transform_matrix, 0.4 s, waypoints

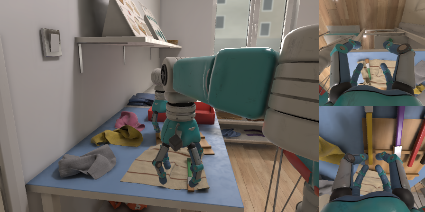R 542 -193 55, 0 4 -100, -86 51 2, 28, tips 0 -20 123, 21 0 123, 0 21 123, -20 0 123. L 432 228 112, 0 0 -100, 71 70 0, 69, tips 0 42 123, 41 0 123, 0 -41 123, -41 0 123. Base. Camera 398 663 371, 17 -95 -24, -98 -18 0
right matrix: -0.511 -0.859 -0.002 0.542 -0.859 0.511 0.037 -0.193 -0.031 0.021 -0.999 0.055; gripper: 0.028; thumb: 0.000 -0.020 0.123; index: 0.021 0.000 0.123; middle: 0.000 0.021 0.123; ring: -0.020 0.000 0.123
left matrix: -0.704 0.710 -0.003 0.432 0.710 0.704 0.004 0.228 0.005 0.000 -1.000 0.112; gripper: 0.069; thumb: 0.000 0.042 0.123; index: 0.041 0.000 0.123; middle: 0.000 -0.041 0.123; ring: -0.041 0.000 0.123
base: 0.000 0.000 0.000

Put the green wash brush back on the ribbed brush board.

right matrix: -0.530 -0.848 0.009 0.537 -0.848 0.530 0.007 -0.187 -0.011 -0.004 -1.000 0.079; ring: -0.021 0.000 0.123
left matrix: -0.705 0.709 -0.006 0.432 0.709 0.705 0.003 0.228 0.006 -0.002 -1.000 0.112; index: 0.042 0.000 0.123; middle: 0.000 -0.042 0.123; ring: -0.042 0.000 0.123
